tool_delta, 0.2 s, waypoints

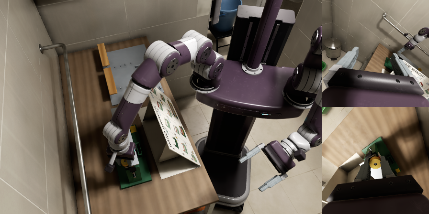R -167 952 458, 0 100 2, -99 -1 14, 31. L 269 826 349, -84 32 -44, -54 -34 77, 94. Base. Camera 1170, -2 80 60, 100 3 0

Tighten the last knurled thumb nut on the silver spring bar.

R500500500500500516490 L501500500500500500500 B500500500
